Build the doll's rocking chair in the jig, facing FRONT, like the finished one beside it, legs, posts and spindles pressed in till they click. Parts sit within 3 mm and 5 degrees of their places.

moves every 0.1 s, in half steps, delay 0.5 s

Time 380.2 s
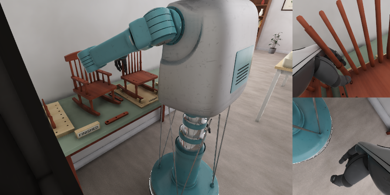C529 R613700475550575456444567549024t515519624i516574626m506543574e628581474 L461588504515597521575503434029t515475625i524431626m506431625e445544409

L492410491490500507500
L502404506487500509500i500501500
L509406521483500511500
L507412529483500511500e514434570
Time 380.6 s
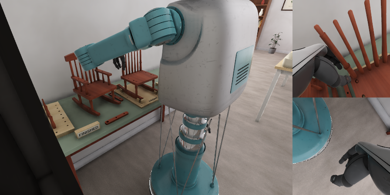C529 R613700475550575456444567549024t515519624i516574626m506543574e628581474 L458581501513597518575502434029t515475625i524431626m506431625e443540407

L501420535485500510500
L501440538490500507500
L502462537493500504500
L501482523
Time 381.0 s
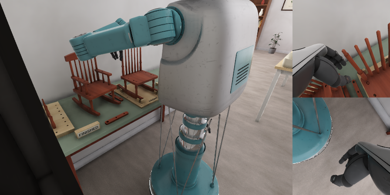C529 R613700475550575456444567549024t515519624i516574626m506543574e628581474 L456563498508599512575502434029t515475625i524431626m506431625e440529411

L501494509
hold
hold
L499510503
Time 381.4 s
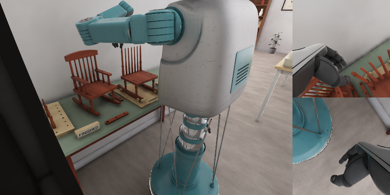C529 R613700475550575456444567549024t515519624i516574626m506543574e628581474 L457547505501600501575500434029t515475625i524432626m506431625e444517424

L500520504503500501500
L499520503
L498514501
L500510500
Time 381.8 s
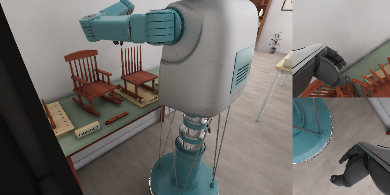C529 R613700475550575456444567549024t515519624i516574626m506543574e628581474 L457545508500600500575500434029t515475625i524432626m506431625e446515427

L500510500
L498512501
L497516502t501501500
L497520502
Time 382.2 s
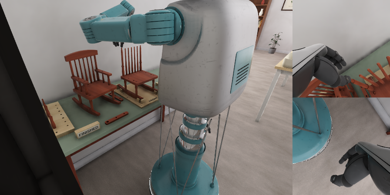C529 R613700475550575456444567549024t515519624i516574626m506543574e628581474 L457548509500600501575501434029t515475625i524432626m506431625e446517427

L498522501
L499524498t501504500
L499524498
Lt500506501
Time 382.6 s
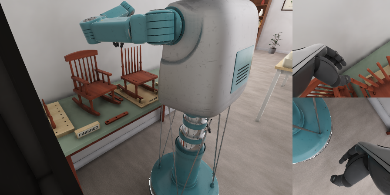C529 R613700475550575456444567549024t515519624i516574626m506543574e628581474 L457548509500600501575501434028t515474625i524432626m506431625e446518427

hold
Lt500507502
hold
Lt500507502
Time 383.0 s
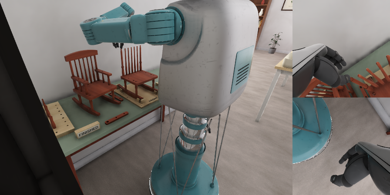C529 R613700475550575456444567549024t515519624i516574626m506543574e628581474 L457550509500600501575501434026t515472624i524432626m506431625e446519427

L497516499
L497508499
L500502500
L500492500t501504501
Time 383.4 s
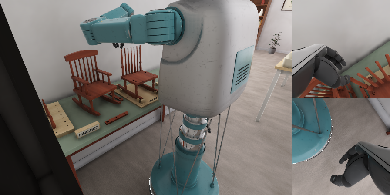C529 R613700475550575456444566549024t515519624i516574626m506543574e628581474 L457550509500600501575501434027t515474623i524432626m506431625e446519426

L500482500t501502501
L500470500t501499500
L502474499500500500500t500496499
Lt500496499
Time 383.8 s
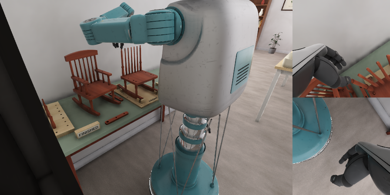C529 R613700475550575456444567549024t515519624i516574626m506543574e628581474 L456550509500600501575500434031t515477625i524432626m506431625e446519427

hold
L498500501
Lt500499500
L497500495i500501500
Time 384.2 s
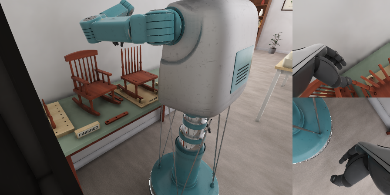C529 R613700475550575456444567549024t515519624i516574626m506543574e628581474 L456546509500600501575501434033t515479625i524432626m506431625e446517427

L486502471t500498500m500501500e483498470
L472506442e470502443
L459510419500498500500e462508420
L452512407
L449512402499496498500
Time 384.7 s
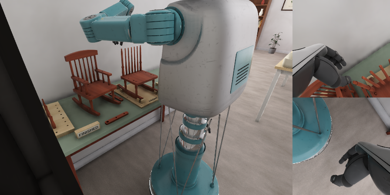C529 R613700475550575456444567549024t515519624i516574626m506543574e628581474 L456545509500600501575500434030t516476625i524432626m506431625e446516427

L446514402499494498500
L442518404498490501500
L437520407498488501500
L433522412499486498500e500500400
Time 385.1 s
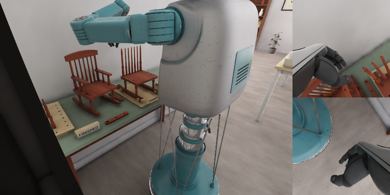C529 R613700475550575456444567549024t515519624i516574626m506543574e628581474 L450546496500600501575501434027t516474625i524433626m506432625e441517417

L430524417499486498500e505496401
L428528418500484500500
L426532422500484500500
L423534426500484500500
